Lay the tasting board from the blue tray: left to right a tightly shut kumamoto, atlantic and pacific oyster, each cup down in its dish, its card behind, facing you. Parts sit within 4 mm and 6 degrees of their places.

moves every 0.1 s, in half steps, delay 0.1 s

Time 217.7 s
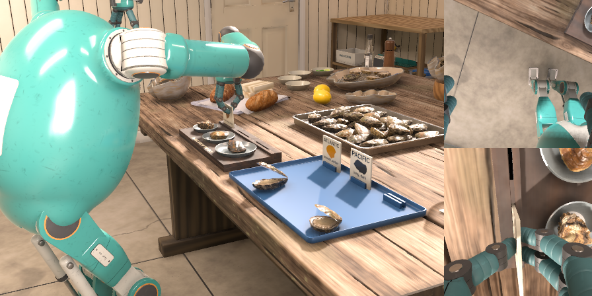C518 R506611691496600499408495462000t500492644i512507646m488507647e519559618 L422549709500600500568500426126t500575645i512426647m488426647e354515726

R502502500
R502500500500500500500
hold
hold
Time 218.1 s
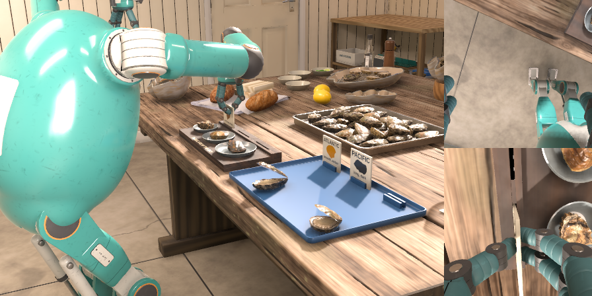C518 R507611691494600498408494462000t500492644i512507646m488507647e519559618 L422549709500600500568500426126t500575645i512426647m488426647e354515726

Rt500523486i500481490m500478488
Rt500508496i500493497m500492497
R500500500t500499500i500501500m500501500
Rt500498500i500502500m500502500
Rt500498500i500503500m500503500
Rt500497500i500504500m500504500
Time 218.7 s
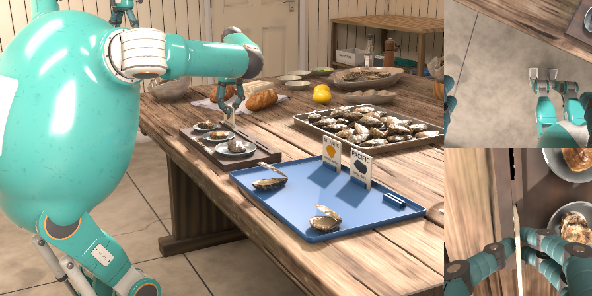C518 R507611691494600499408494462003t500489645i512509646m488509647e519559618 L422549709500600500568500426126t500575645i512426647m488426647e354515726

Rt500493500i500506500m500508499
Rt500495500m500506499
hold
hold
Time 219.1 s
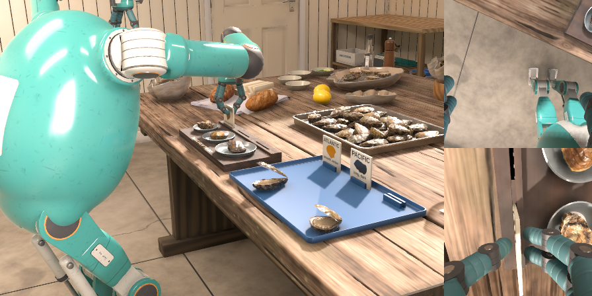C518 R507611691494600499408494462014t500484645i512514646m488515646e519559618 L422549709500600500568500426126t500575645i512426647m488426647e354515726

hold
Ri500501500
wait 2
R500478500
R503454496t500496500i500503500m500503500
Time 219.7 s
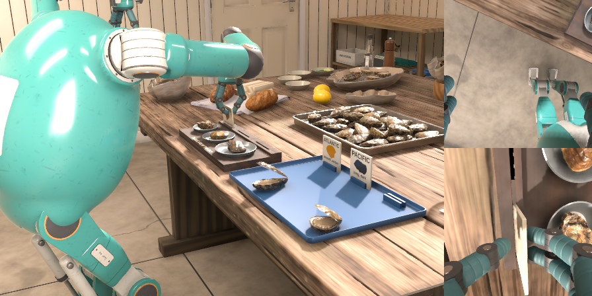C518 R507611691494600498408494462015t500484645i512516646m488516646e519558618 L422549709500600500568500426126t500575645i512426647m488426647e354515726

R517442477
R534446452
R548462430500500498500e550468432
R557482415e553472417
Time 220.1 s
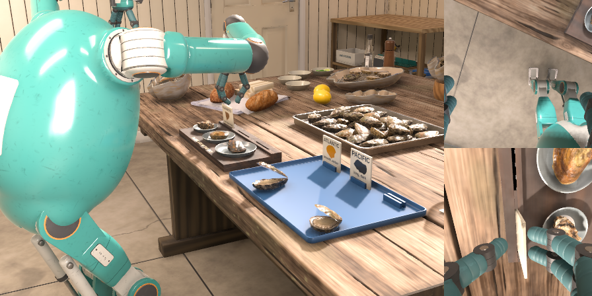C518 R512599685494600499408494462022t500480645i512518646m488519646e526552610 L422549709501600500568500426126t500575645i512426647m488426647e354515726

R560494410
R560502410500500500500
R560502412500500498500
R560500412
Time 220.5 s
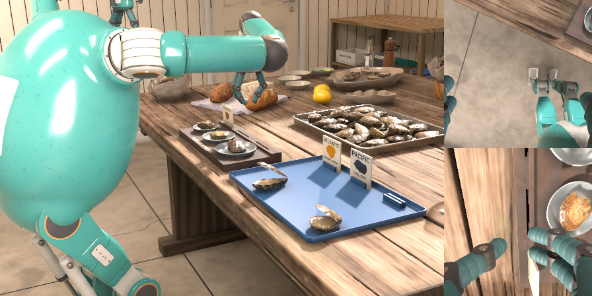C518 R525598665496600500408496462022t500480645i512519646m488519646e535551589 L422549709501600500568500426126t500575645i512426647m488426647e353515726

R562502412498500498500
R562502412
R560500412
R560500412500500498500
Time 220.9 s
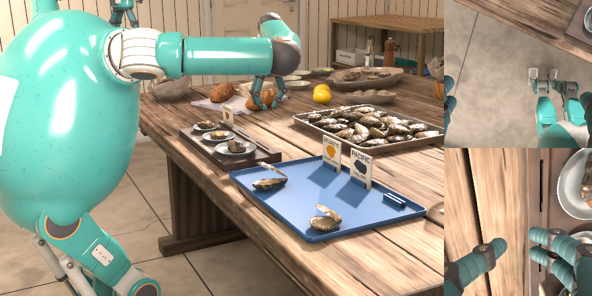C518 R539598646497600499408497462022t500480645i512519646m488519646e539549570 L422549709501600500568500426126t500575645i512426647m488426647e353515726

R560502412
R560502410
R560500412500500498500
R560500412
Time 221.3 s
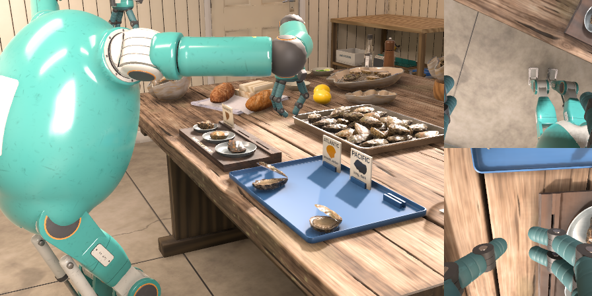C518 R553598626498600500408498462022t500480645i512519646m488519646e538545552 L422549709501600500568500426126t500575645i512426647m488426647e353515726

R562502412
R562502412500500498500
R560504414
R554508421
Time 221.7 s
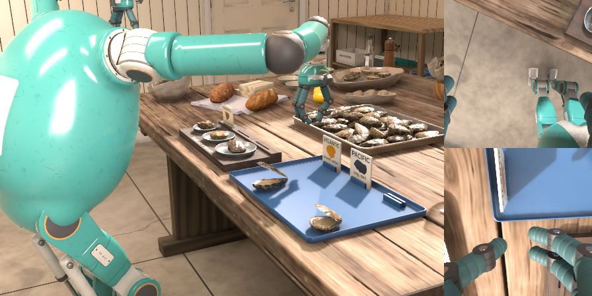C518 R567599607499600500408499462022t500480645i512519646m488519646e534541538 L422549709501600500568500426126t500575645i512426647m488426647e353515726

R540520441
R526528462
R514520482498500498500
hold
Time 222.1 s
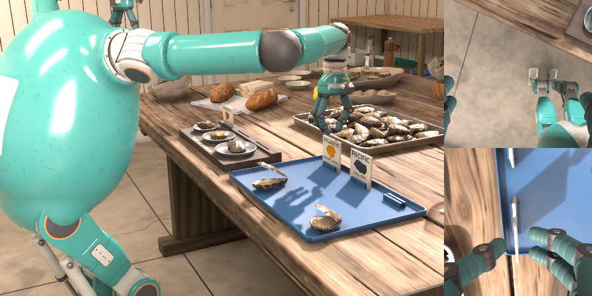C518 R575603596499600500408499461022t500480645i512519646m488519646e532541534 L422549709500600500568500427126t500575645i512426647m488426647e353515726

R500500500
hold
R500502500
R500514502
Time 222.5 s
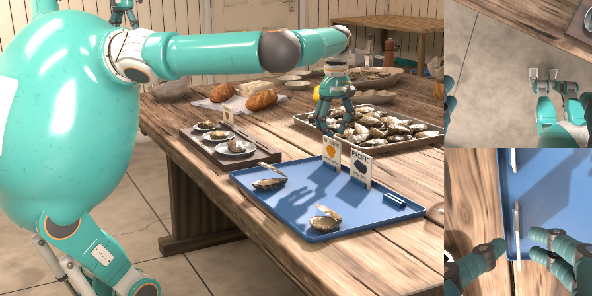C518 R575603595500600500408500461022t500480645i512519646m488519646e532541534 L422549709500600500568500426126t500575645i512426647m488426647e354515726

R500526502
R500532502500502500500
R500532502
R500528502
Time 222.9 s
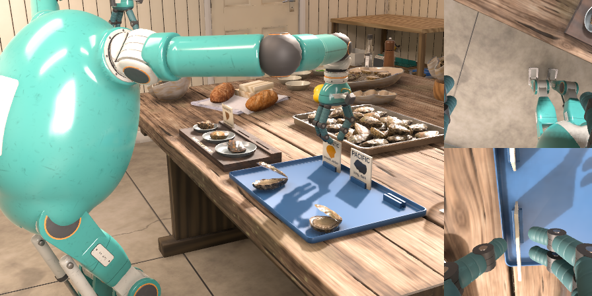C518 R575610596500600500407500462022t500480645i512519646m488519646e533543535 L422549709500600500568500426126t500575645i512426647m488426647e354515726

R500524502t500503500i500497500m500497500
R500516502t500504500i500496500m500496500
R500508500
Rt500504500i500496500m500496500
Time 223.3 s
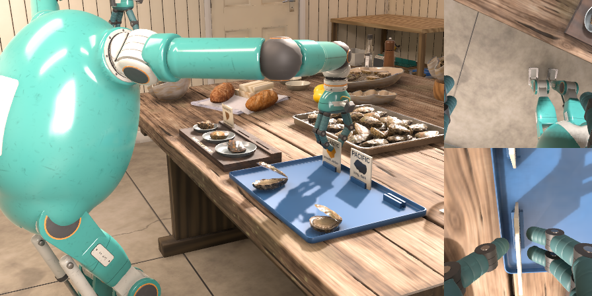C518 R575613596500600500407500462017t500483645i512516646m488516646e533545535 L422549709500600500568500426126t500575645i512426647m488426647e354515726

Rt500504500i500496500m500496500
Ri500496500m500496500
Rt500504500i500496500m500496500
Rt500504500i500496500m500496500
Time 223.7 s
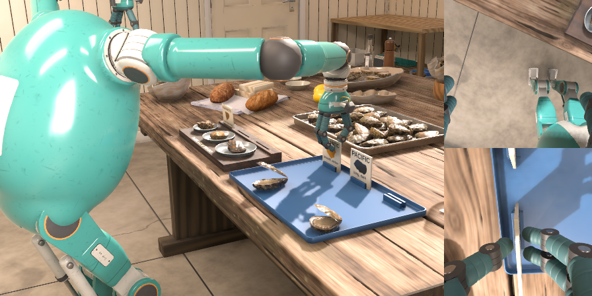C518 R575613596500600500407500462007t500487645i512511646m488512646e533545535 L422549709500600500568500426126t500575645i512426647m488426647e354515726

Ri500496500m500496500
Rt500504500i500496500m500496500
Rt500499500i500495500m500495500
R500496500t500506497i500495498m500495498
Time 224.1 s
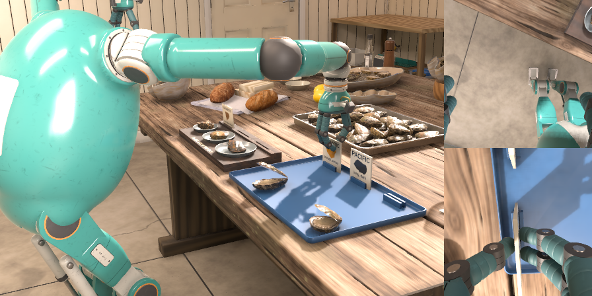C518 R575613596500600500407500462002t500490645i512508647m488509647e533545535 L422549709500600500568500426126t500575645i512426647m488426647e354515726

R500478500t500519490i500486493m500486493
R497454504t500531481i500478487m500479487
R487432516500500498500t500532479i500476486m500477486
R471424531501500494500m500476486
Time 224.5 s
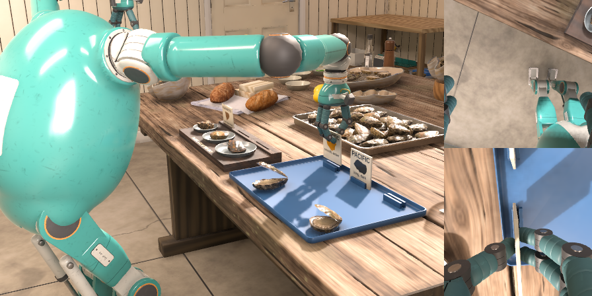C518 R574604597501600500407501462000t500492644i512506646m488507646e533541535 L422549709500600500568500426126t500575645i512426647m488426647e354515726

R452438550504500491500i500475486
R434460567506500489500
R428480578507500487500
R425494581507500485500
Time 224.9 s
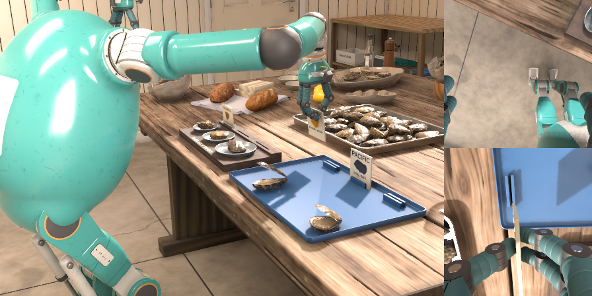C518 R561594611510599504408510462000t500492644i512506646m488507646e533539537 L422549709500600500568500426126t500575645i512426647m488426647e354515726

R423502581507500485500
R423506579509500485500
R425506579509500483500
R425506581509500483500
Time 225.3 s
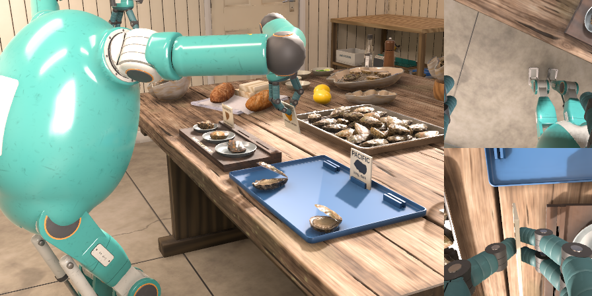C518 R544595629522597510410524463000t500492644i512506646m488507646e537545548 L422549709500600500568500426126t500575645i512426647m488426647e354515726

R425506581509500485500
R425506579507500485500e510526596
R425506579507500485500e502524604
R425510579507498485500e493526609
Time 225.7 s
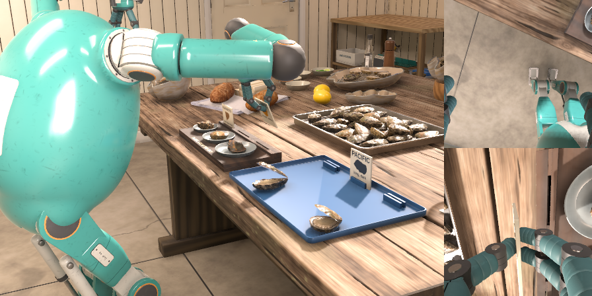C518 R527596646533593516414537465000t500492644i512506646m488507646e539552569 L422549709500600500568500426126t500575645i512426647m488426647e354515726

R428518578507500487500e487514608
R435528571506500491500e483506597
R454538550505500495500e483516566
R475542526e487522534
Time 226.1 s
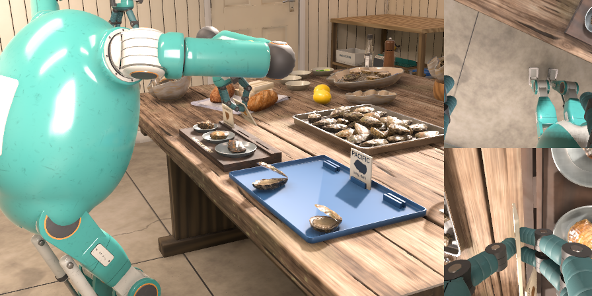C518 R513602661540589520417545467000t500492644i512506646m488507646e535555589 L422549709500600500568500426126t500575645i512426647m488426647e354515726

R490528508
R498510502500498500500
hold
R500500500500500500500
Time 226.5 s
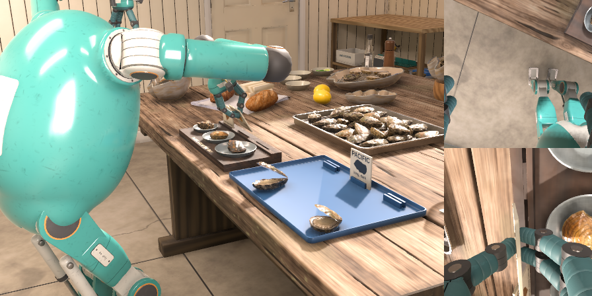C518 R512606662540589521417545466000t500492644i512506646m488507646e534557591 L422549709500600500568500426126t500575645i512426647m488426647e354515726

R500500500
R494506497
R487512495502498500500
R485514495
R489512496
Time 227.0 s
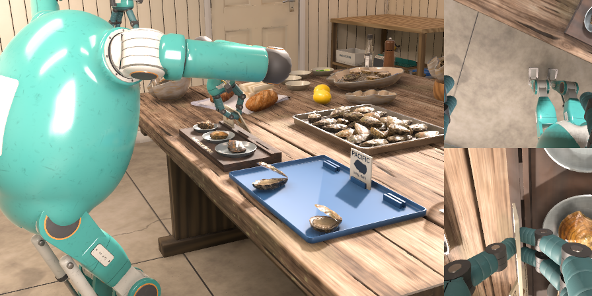C518 R511607662540589521417545466000t500492644i512506646m488507646e534558591 L422549709500600500568500426126t500575645i512426647m488426647e354515726

R489512494
R489510494498500502500
R500502500494500511500
R513496505491502523500
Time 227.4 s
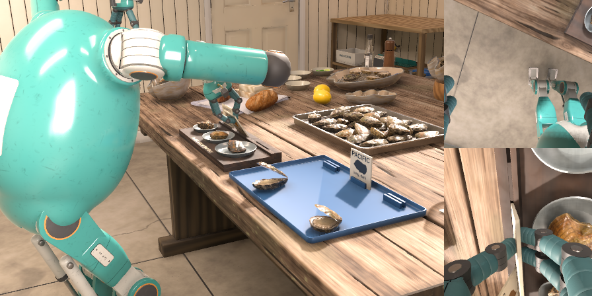C518 R508609660538590521417543465000t500492644i512507646m488507646e534560591 L422549709500600500568500427126t500575645i512426647m488426647e354515726

R521492508488502530500t500529481i500474485m500475486
R525494509483500533500
R526496511483500533500
R526500513484502531500
